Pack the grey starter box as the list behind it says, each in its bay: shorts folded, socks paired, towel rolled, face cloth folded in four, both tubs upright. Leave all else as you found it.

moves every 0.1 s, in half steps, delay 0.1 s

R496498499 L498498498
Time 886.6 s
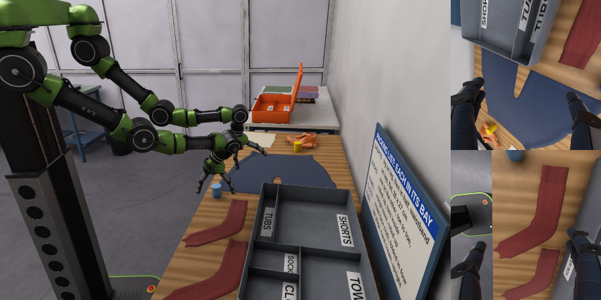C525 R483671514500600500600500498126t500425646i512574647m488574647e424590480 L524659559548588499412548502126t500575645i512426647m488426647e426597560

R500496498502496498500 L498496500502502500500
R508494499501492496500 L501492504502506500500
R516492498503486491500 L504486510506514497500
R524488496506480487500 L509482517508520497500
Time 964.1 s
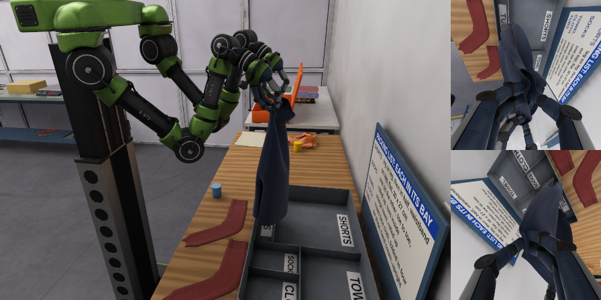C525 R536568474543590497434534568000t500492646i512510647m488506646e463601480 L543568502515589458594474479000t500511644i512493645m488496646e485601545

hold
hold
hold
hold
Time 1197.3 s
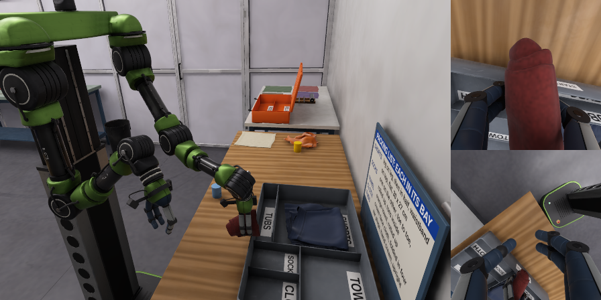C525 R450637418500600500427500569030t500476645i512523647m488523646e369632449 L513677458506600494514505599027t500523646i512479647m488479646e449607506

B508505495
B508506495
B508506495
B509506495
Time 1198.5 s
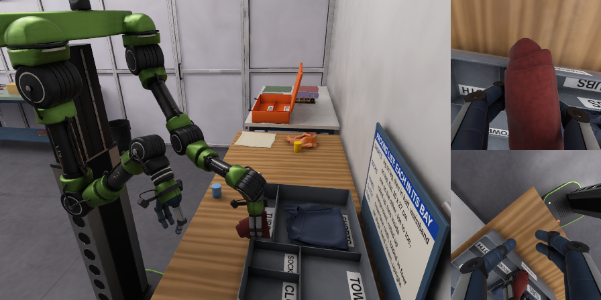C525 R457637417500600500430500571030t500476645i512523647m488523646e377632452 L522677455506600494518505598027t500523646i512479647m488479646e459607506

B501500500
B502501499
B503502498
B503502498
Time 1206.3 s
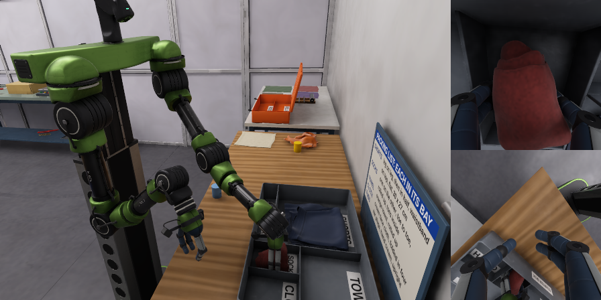C525 R469662417500600500435500576030t500476645i512523647m488523646e393657456 L538707448503600498525501597077t500550646i512456648m488456647e483623498

L500498498t500505499i500489498m500487498
L500498498500500500500i500488498m500486498
Lt500507499i500487498m500485498
Lt500508499i500486498m500485497
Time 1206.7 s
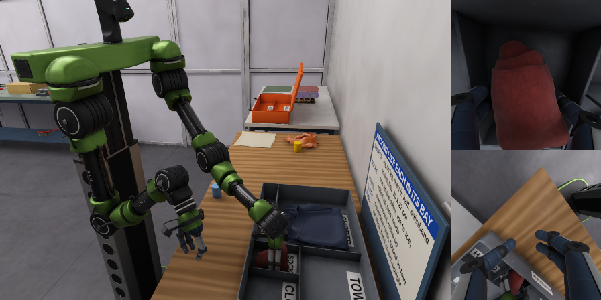C525 R469662417500600500435500576030t500476645i512523647m488523646e392657456 L538707448503600499525500597077t500548646i512454647m488454648e483623497

Lt500509499i500485498m500484497
Lt500511498i500484497m500483496
Lt500512498i500483497m500482496
Lt500513498i500482497m500481496
Lt500514498i500481497m500480496
Lt500515497i500480496m500478495
Lt500516497i500479496m500477495
Lt500518497i500478496m500476495
Lt500519496i500477495m500476494
Lt500520496i500476495m500475494
Lt500522496i500475495m500474494
Lt500523496i500474494m500473493
Lt500524496i500473494m500472493
Lt500525495i500472494
Lt500526494i500471493m500471492
Lt500527494m500470492
Lt500528493i500470492m500469491
Lt500529493i500469492m500468491
Lt500530492i500468491m500468490
Lt500531492i500467491m500467490
Lt500532491i500466491m500466489
Lt500533491i500465491m500465489
Li500464490m500464489
Lm500463488
Lt500534491i500463489
Li500462489m500462487
Li500461489m500461487
Li500460488m500461486
Li500459487m500460486
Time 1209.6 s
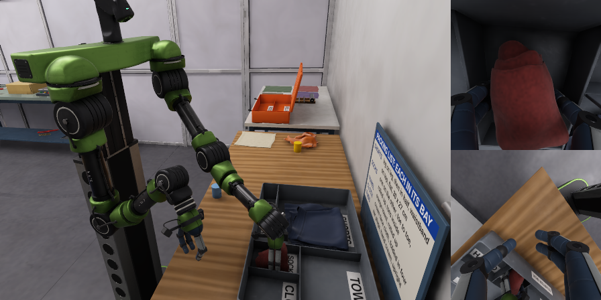C525 R469662417500600500435500576030t500476645i512523647m488523646e393657456 L538707448503600499525500597078t500548646i512452647m488452648e483622497

Lt500533491i500460488m500461487
L497494496
L498492500i500460487
L501488504t500533491i500459487
L501486506
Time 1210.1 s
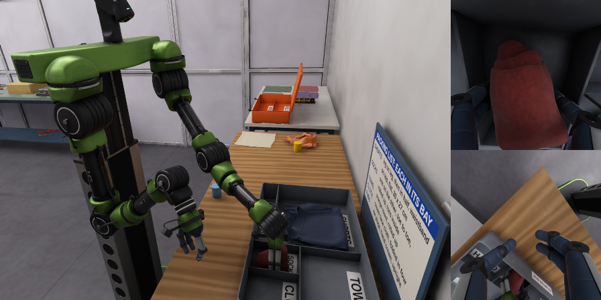C525 R470662416500600500435500576030t500476645i512523647m488523646e393657456 L538707448503600500525499597079t500546647i512451647m488451648e483623497

L501484506i500460487m500463487
Lm500464487
Lm500465487
Li500465486m500466487
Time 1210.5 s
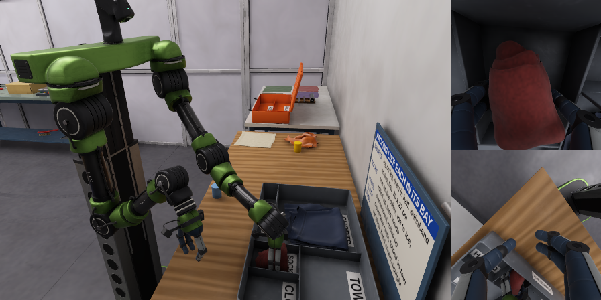C525 R469662416500600500435500576030t500476645i512523647m488523646e392657456 L538706449503600501526498597081t500545647i512446648m488448647e482624498

Li500466486
L500490500i500467487m500467488
Li500468487m500468488
L500490500494500501500
R498492502e504494499 L500484500i500469488m500468489e501498506
R498478502e504480499 L500470500t500536491i500469488m500468489e501486506
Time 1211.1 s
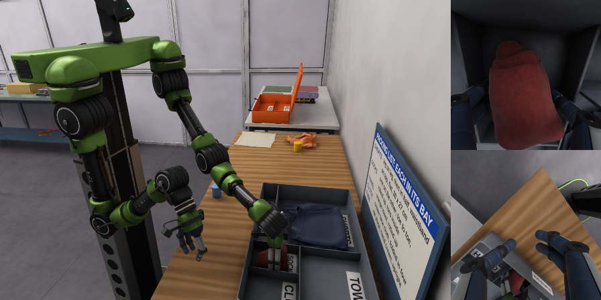C525 R469662416500600500435500576030t500476645i512523647m488523646e392657456 L538706449504600501526498597080t500545647i512447647m488449646e482624498

R499460504e504464499 L500452500i500470489e501470506
R497444505e508454497 L500434500t500537491m500468490e499460508
R497436505e512450496 L498424500e498460510
R496440503e510450496 L498430500i500472490m500472491e499458508
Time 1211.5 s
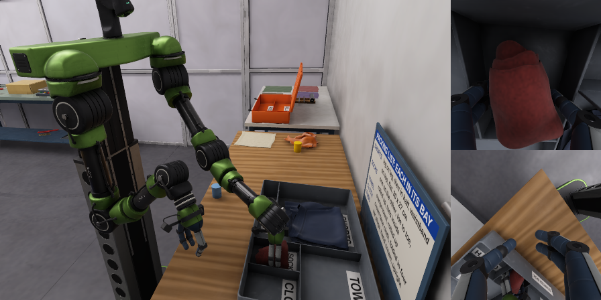C525 R470655417500600500435500576030t500476645i512523647m488523646e393649456 L538698448504600500526499597105t500558645i512436644m488435643e482618499

R498450502e506452497 L497452507t500492502i500509504m500510504e501454504
R500454502e502452500 L501456504t500465506i500531509m500533509e502450500
R500452502e502452500 L498454502t500453505i500540508m500542508e502450500
R500450502e502450500 L498452502t500493502i500513504m500513504e502450500
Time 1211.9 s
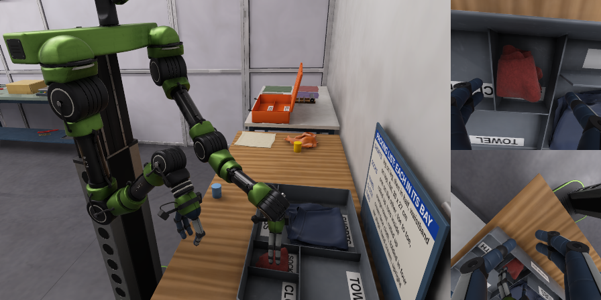C525 R469646417500600500435500576030t500476645i512523647m488523646e394641456 L538688449503600499526500597100t500556645i512439645m488440645e482610500

R498448502e502450500 L496450503t500501500i500504501m500503501e500450500
R496450503e502450500 L497450505t500511500i500496500m500495500e502448498
R496460503e494450503 L497458505e503442495
R498476502e492462503 L499474504e505452493
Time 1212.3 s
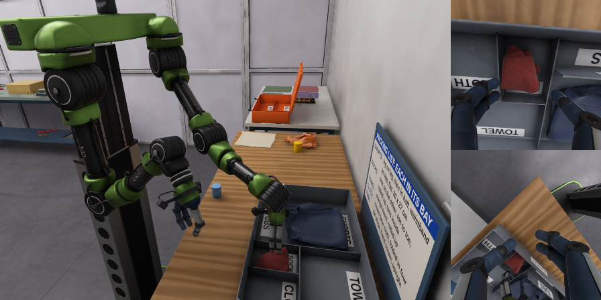C525 R469637417500600500435500576030t500476645i512523647m488523646e393632456 L538680449503600499526501597084t500551646i512450647m488450647e482601500

hold
R500496502
hold
hold
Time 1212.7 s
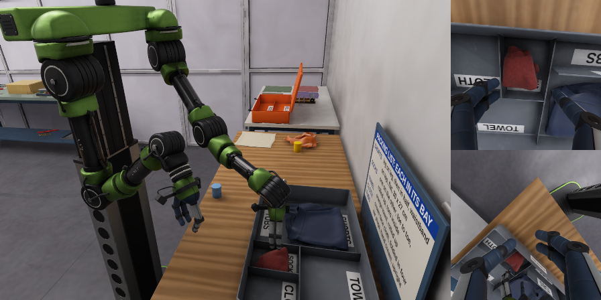C525 R469635416500600500435500576030t500476645i512523647m488523646e392629456 L538678449503600499526500597085t500552646i512449647m488449647e482598499

hold
Rt500498500i500502500m500502500 L497490517500506498500t500495500i500505500m500505500
L497480533500512498500t500489500i500511500m500511500
L496470555500520498500t500489500i500511500m500511500
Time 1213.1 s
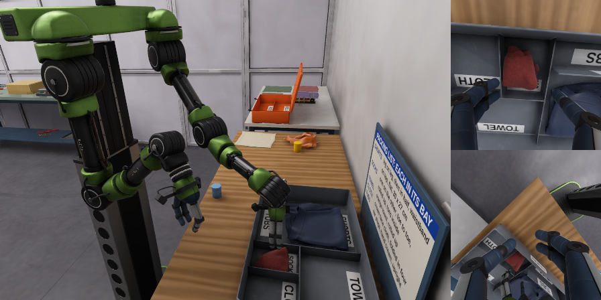C525 R469635416500600500435500576031t500475645i512524647m488524646e392629456 L538677450503600499527500596081t500550646i512451647m488452647e480602503

L495460574500528498500t500489500i500511500m500511500
L494452592500534498500t500488500i500512500m500512500
L496446602500538498500t500488500i500512500m500512500
L495446600502540498500t500499499i500501499m500501499
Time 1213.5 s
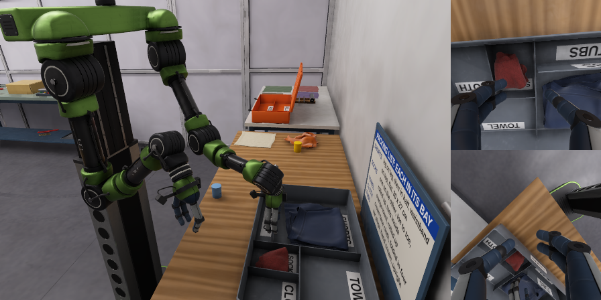C525 R469635417500600500435500576034t500474645i512525647m488525646e392629456 L537670463504600497544501590053t500535646i512465647m488465647e472615518

R501498504 L496452592502542498500t500492498i500507499m500507499
R513500508 L496460576504542497500t500496500i500504500m500504500
R529502516498498498500 L498468563504540497500t500492499i500506499m500506499
R550504525497496496500 L498472553506540497500t500485496i500512497m500513497
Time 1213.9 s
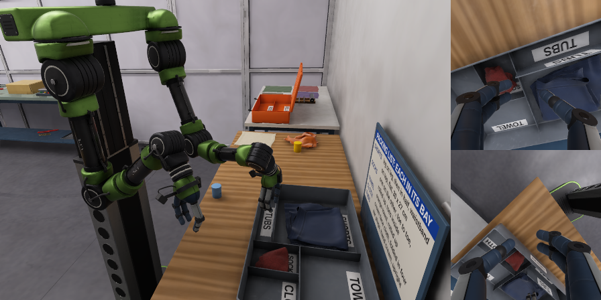C525 R471635417500600500435500576034t500474645i512525647m488525646e394629456 L537662478505600497565499576039t500528645i512472646m488472647e464622530

R566506534497494496500 L500474551506540497500t500498500i500502500m500503500
R581508542495492495500 L500476549506542497500t500503501i500499501m500499501
R592508546495492495500 L498476549504542497500
R597510550495492495500 L498476549504540497500
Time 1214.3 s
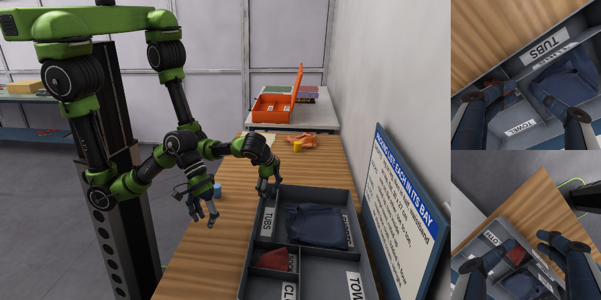C525 R483636423502600497432504573034t500474645i512525647m488525646e401629454 L537657487505600499582496557032t500524645i512475646m488476646e459625537

R599510549495492495500 L498474549504540497500
R599510549495490493500 L498474549504540497500
R599510549497490492500 L498474549504540497500
R597510550497490492500 L497476547504540497500
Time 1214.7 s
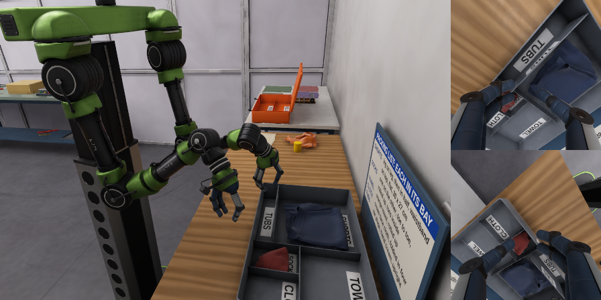C525 R501639432505600494428508569034t500474645i512525647m488525646e413627454 L537653495506600499594494534035t500527645i512474646m488474647e454627544

R597508550497492492500 L497476547503540495500
R597508550495492493500 L497476545503538495500
R598508547495492493500 L498478541504534497500
R598510547495490493500 L499482531502528498500
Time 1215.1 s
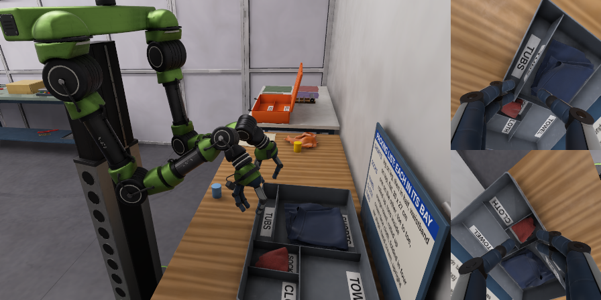C525 R519640440509599492425512565034t500474645i512525647m488525646e425624456 L537649503508600500599492511035t500527645i512474646m488474647e450629549

R598510547495490493500 L497488523502520500500
R597510548497490492500 L498492512500512500500
R595510548497492494500 L497496507
R590508545497492494500
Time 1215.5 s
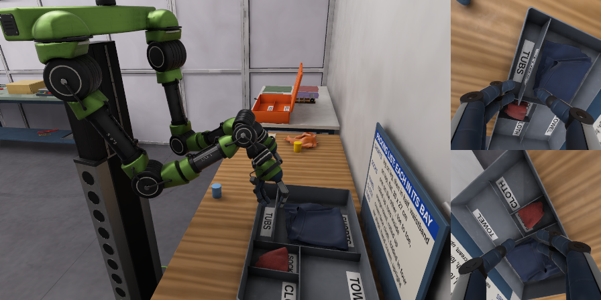C525 R538643449513599490422517560034t500474645i512525647m488525646e437619459 L537647507508600499600492499035t500527645i512474646m488474647e448629550

R581506540497492494500
R564506533497494494500
R546504523497496494500
R526502512
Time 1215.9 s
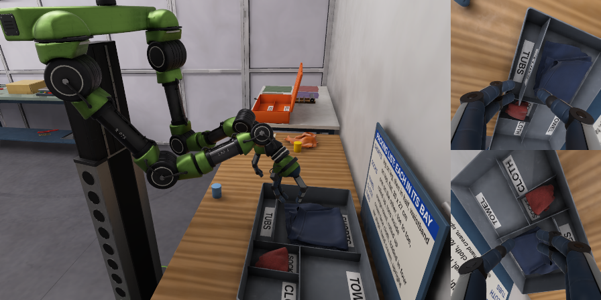C525 R552644456516598488420520557034t500474645i512525647m488525646e446613462 L537647507508600499600492499035t500527645i512474646m488474647e448629551

hold
hold
hold
hold
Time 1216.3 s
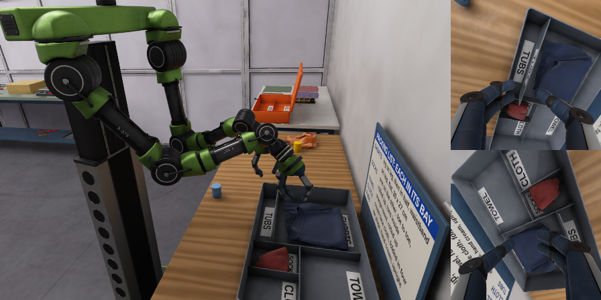C525 R555644457517598488420521556034t500474645i512525647m488525646e447612463 L537647507508600499600492499035t500527645i512474646m488474647e448629551

hold
L498498498
R495498497 L495498497
hold
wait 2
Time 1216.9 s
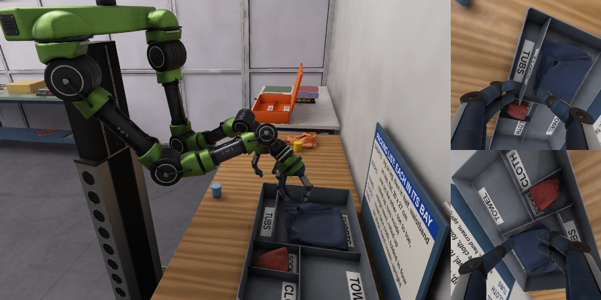C525 R554644457517598488420521556034t500474645i512525647m488525646e447613463 L536647507508600499600492499035t500527645i512474646m488474647e448629550

hold
R498498500 B500501500
B501505502
B503510504
L501500504 B504515506
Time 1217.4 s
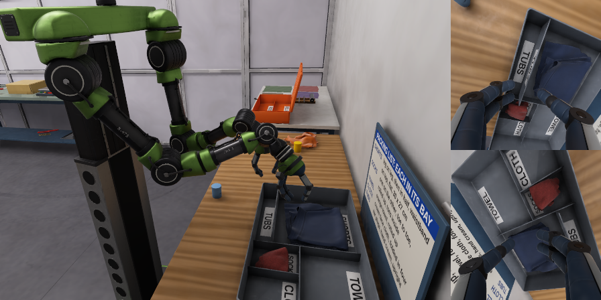C525 R556644459518598488420521556034t500474645i512525647m488525646e448613465 L537647509509600500600491499035t500527645i512474646m488474647e449629552

B505520508
B506526510
B507531512
B508535514
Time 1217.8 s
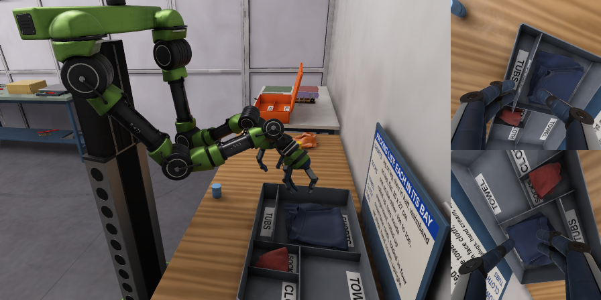C525 R565644472518598489418521553034t500474645i512525647m488525646e457613475 L545647522508600500600492502035t500527645i512474646m488474647e455629563

B509539516
B510543517
B511547519
B512551520
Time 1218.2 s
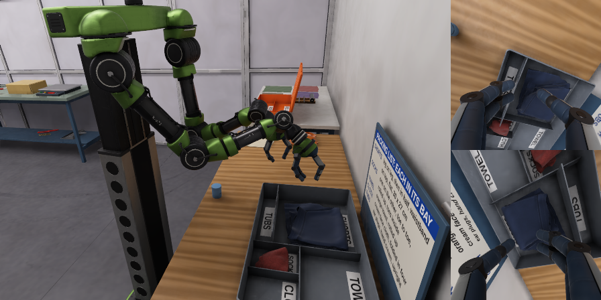C525 R578644496518598490415521549034t500474645i512525647m488525646e470613493 L556647545509600500599491507035t500527645i512474646m488474647e464629581

B513555521
B513558523
B514560524
B514562525
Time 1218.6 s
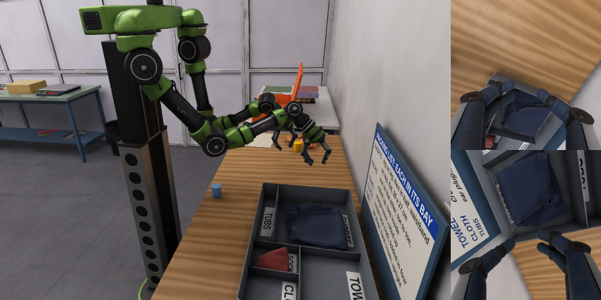C525 R595644530519598491412521543034t500474645i512525647m488525646e487613519 L569647577508600501599492514035t500527645i512474646m488474647e475629606

B514564525
B515565526
B515566526
B515567527
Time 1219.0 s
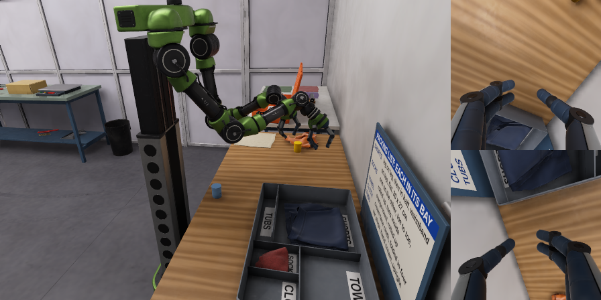C525 R610644569520598492409521536034t500474645i512525647m488525646e504613549 L581647614508600501597492522035t500527645i512474646m488474647e485629635

B515568527
B515567527
B515566526
B515565526
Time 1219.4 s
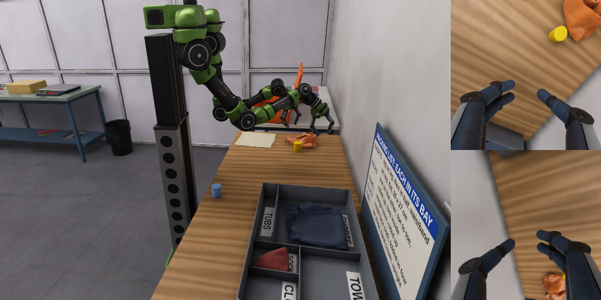C525 R623644610520598494406521528034t500474645i512525647m488525646e519613582 L591647653508600502595492530035t500527645i512474646m488474647e493629666

B515564525
B514562525
B513560524
B513558523
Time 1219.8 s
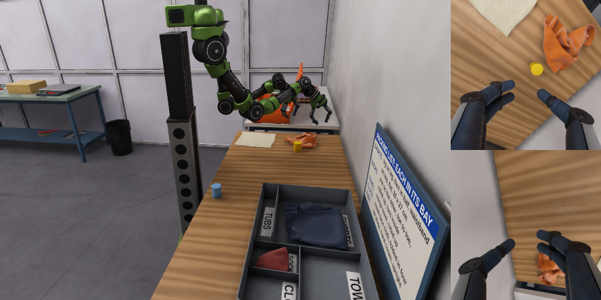C525 R632644650521598495404521521034t500474645i512525647m488525646e531613614 L597647690508600502592492537035t500527645i512474646m488474647e498629695

B513555521
B512551520
B511547519
B510543517
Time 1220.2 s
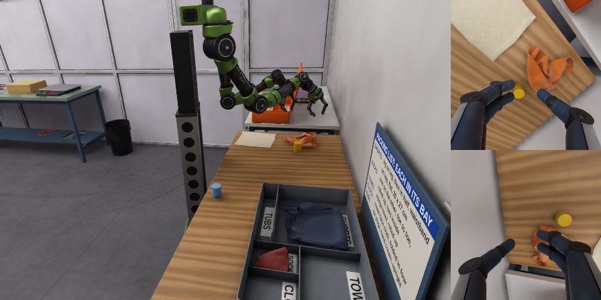C525 R638644683521598497403521515034t500474645i512525647m488525646e538613640 L599647721508600503590492543035t500527645i512474646m488474647e501629720

B509539515
B508535514
B507530512
B506525510
